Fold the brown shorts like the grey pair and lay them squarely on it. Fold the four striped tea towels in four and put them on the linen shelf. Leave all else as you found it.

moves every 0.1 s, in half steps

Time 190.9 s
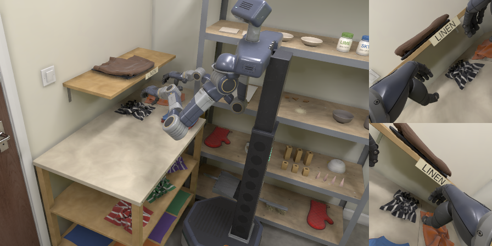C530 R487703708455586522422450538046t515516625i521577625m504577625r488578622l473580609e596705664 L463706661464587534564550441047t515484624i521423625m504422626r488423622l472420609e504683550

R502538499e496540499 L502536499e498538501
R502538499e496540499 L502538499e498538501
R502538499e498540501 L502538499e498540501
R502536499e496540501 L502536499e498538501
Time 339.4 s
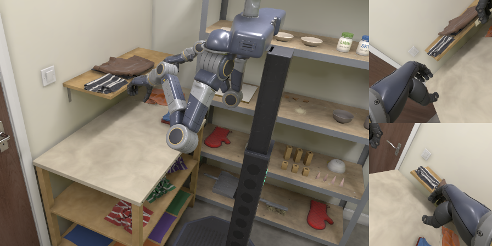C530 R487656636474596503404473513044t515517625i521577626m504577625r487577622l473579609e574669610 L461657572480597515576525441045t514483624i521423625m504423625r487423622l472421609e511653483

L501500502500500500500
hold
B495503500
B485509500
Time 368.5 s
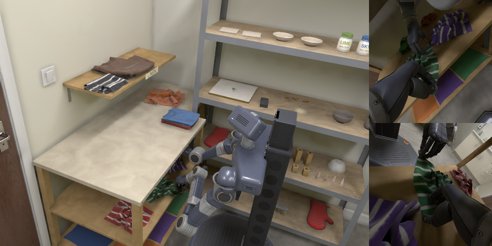C530 R482838652499600498519499402038t515520625i521573626m504574625r487574622l472576609e542791648 L520832615496600503579505439000t515459622i521446625m504447624r487451622l472449609e527813527

R501504498m500490500r500490500
Rt500505500i500493500m500495500r500495500l500494500
Rt500506500i500495500m500496500r500496500l500495500
Rt500507500m500498500l500496500
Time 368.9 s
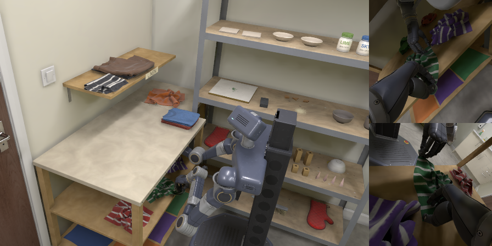C530 R482838652499600499519499402028t516522625i521564626m504565625r487566622l472568609e542791648 L520832615496600503579505439000t515459622i521446625m504447624r487451622l472449609e527813527

Rt500505499i500497499m500499500r500494500l500494500
R503504495t500512497i500494498m500497499r500492500l500492500
Rt501517496i500491498m500495499r500493500l500492500
Rt501517496i500492498
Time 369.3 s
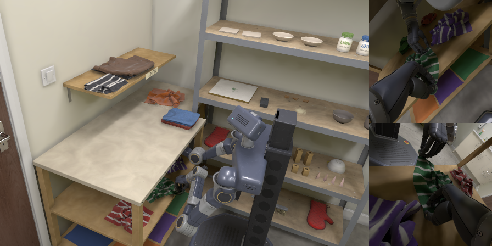C530 R482838652499600499519499402011t516533623i521557624m504561625r487558622l472559609e542791648 L520832615496600503579505439000t515459622i521446625m504447624r487451622l472449609e527813527

Rm500497499
R503500497t500504499m500498499r500498500l500498500
Rt499498501i500500501m500499500r500498500
R501498496t499495502i500501501r500498500
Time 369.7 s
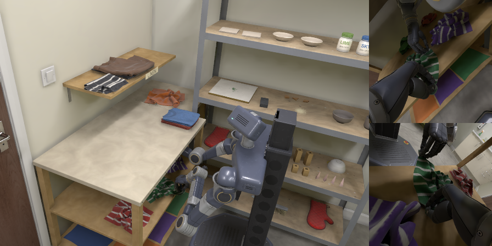C530 R482839651500600498519498402002t516539622i520554624m504559624r487555622l472557609e542791647 L520832615496600503579505439000t515459622i521446625m504447624r487451622l472449609e527813527

Rt499495502m500500501r500498500l501499500
Rr500498500l501498500
Rt500496501i500501501
R502500499r500498500l500498500
hold
Rt500497501
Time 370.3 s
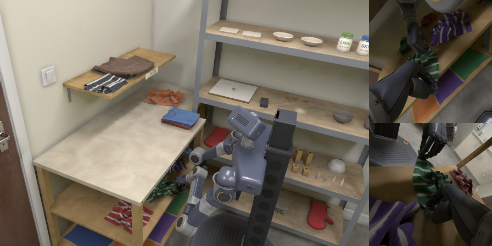C530 R482838651500600498519498402006t515535623i520555625m504559625r487552622l473554609e542791647 L520832615496600503579505439000t515459622i521446625m504447624r487451622l472449609e527813527

R502500499498500501500t500501500i500499500m500498500
Rt500505499i500497499m500497500
R502502499496500499500t501508498i500495498m500497499
R502502499m500497499r500499500l500499500
